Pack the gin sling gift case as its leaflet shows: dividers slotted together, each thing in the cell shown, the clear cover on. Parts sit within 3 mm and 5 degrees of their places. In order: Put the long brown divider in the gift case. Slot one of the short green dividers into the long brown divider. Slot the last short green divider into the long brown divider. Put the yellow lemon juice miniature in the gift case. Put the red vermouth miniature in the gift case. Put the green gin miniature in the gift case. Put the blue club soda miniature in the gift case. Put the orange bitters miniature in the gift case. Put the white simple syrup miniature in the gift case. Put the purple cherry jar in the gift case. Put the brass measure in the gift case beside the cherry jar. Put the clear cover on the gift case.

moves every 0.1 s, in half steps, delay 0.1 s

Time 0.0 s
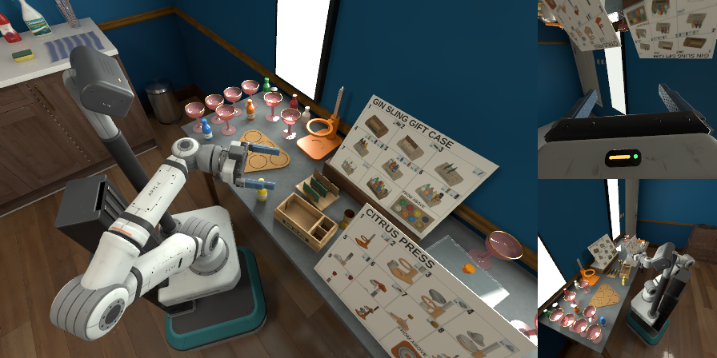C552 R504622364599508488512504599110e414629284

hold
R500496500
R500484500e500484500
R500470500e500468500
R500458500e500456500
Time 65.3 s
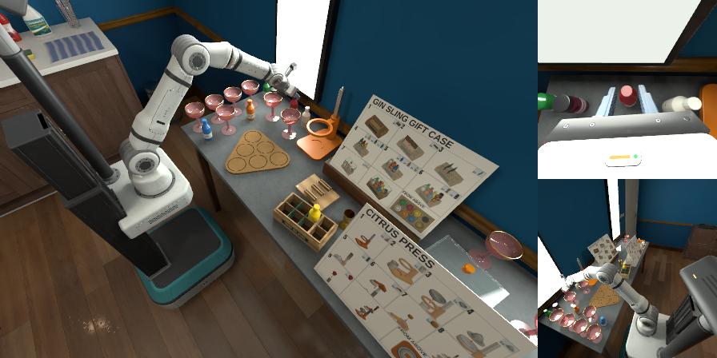C552 R534685534548574546569500427038e439597459

hold
hold
R500498500500498500462
hold
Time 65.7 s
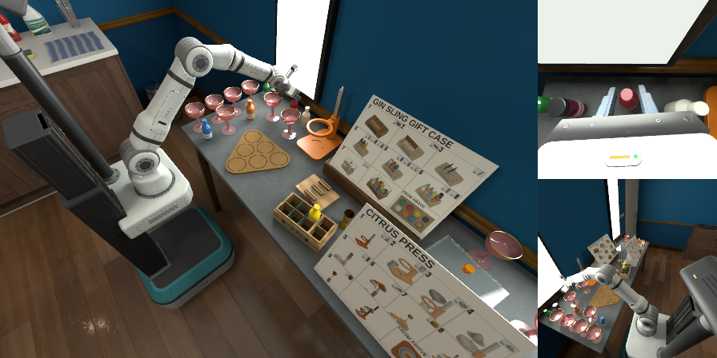C552 R535687535548574546569500427038e440598460

R500500500500500500500
hold
hold
hold
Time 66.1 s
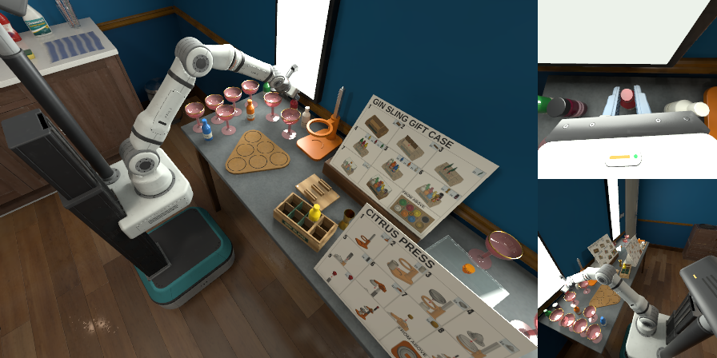C552 R535687535548574547569500428020e440598460

hold
hold
R500476496
R501450490500502500500
R503420478
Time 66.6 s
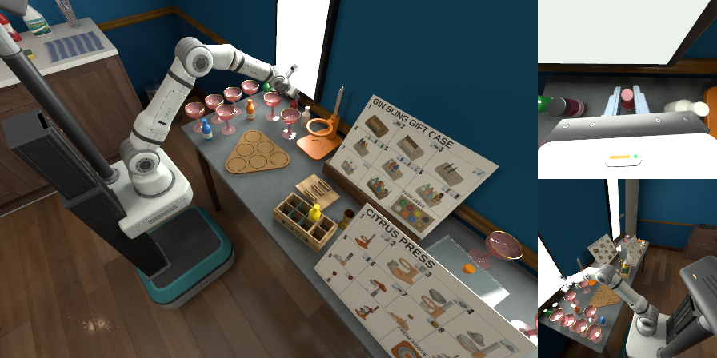C552 R535686535548574547569500428020e440598459

R504406464500502498500
R507400452
R507402444500502500500
R508410434500502500500
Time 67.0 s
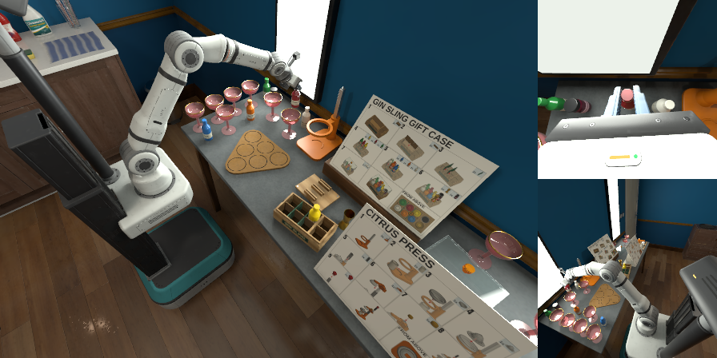C552 R536667528549574546568500427020e434590453

R508420422500504500500
R505432410500506500500
R505446404500508500500
R504460396500514500500
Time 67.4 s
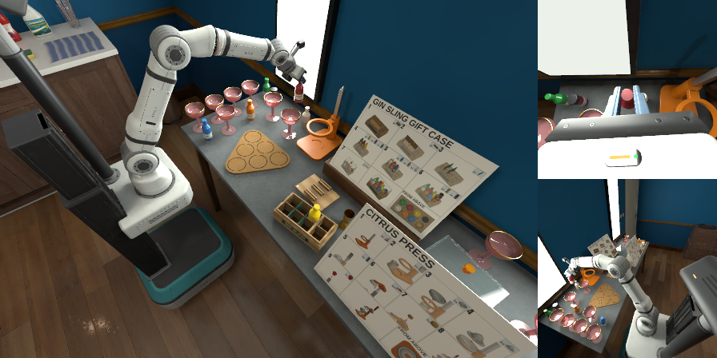C552 R537650512550574545566500425020e428583443

R502472392500518500500
R500480388500520500500
R500490386498522500500
R498498384498524502500
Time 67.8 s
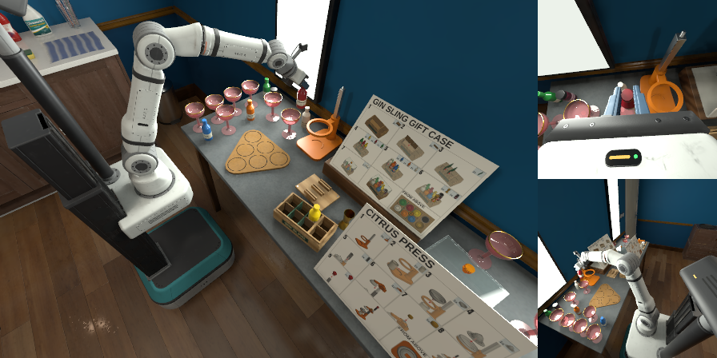C552 R538644490555574539557500418020e421577434

R498502386500524502500
R498506386500522500500
R498508386498522500500
R496512386498522500500
